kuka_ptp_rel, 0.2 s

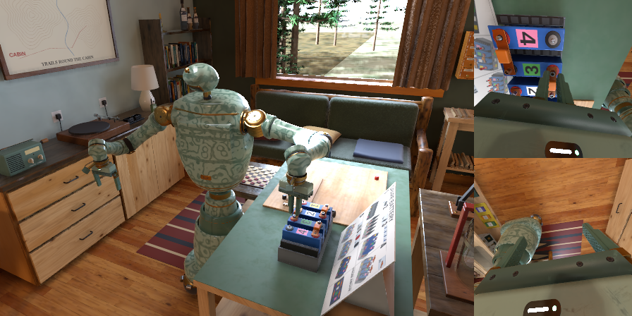R joints 13 52 6 116 164 164 124, 376 -430 48, -9 -1 -100, 0 -100 1, 110. L joints 64 79 -46 96 128 -124 -138, 451 502 156, 0 1 -100, -27 -96 -1, 15. Torso joints 307. Base. Camera 1414 668 802, -85 -34 -41, -36 93 -2

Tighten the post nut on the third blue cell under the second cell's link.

R: PTP_REL {A1 -0.03, A2 -0.03, A3 0.05, A4 -0.06, A5 0.01, A6 -0.05, A7 -0.05}
L: PTP_REL {A1 2.68, A2 -0.15, A3 -2.99, A4 -0.33, A5 0.27, A6 -0.21, A7 22.07}
